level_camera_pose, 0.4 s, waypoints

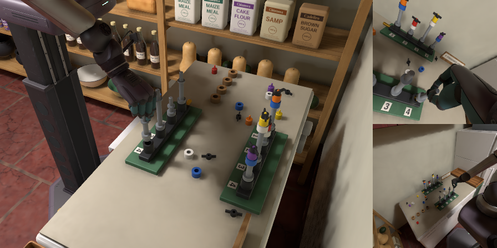R -111 560 671, 2 100 -1, 81 -3 -59, 1, tips 15 34 124, 16 55 126, 6 45 63, -10 42 56, -22 41 51. Base. Camera 739, 0 66 75, 100 0 0
R472640418502600499581497441001t500500500i500500500m500500500r500500500l500500500 B500500500

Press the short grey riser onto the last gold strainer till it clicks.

R472641418503600497581496441000t501511497i501490497
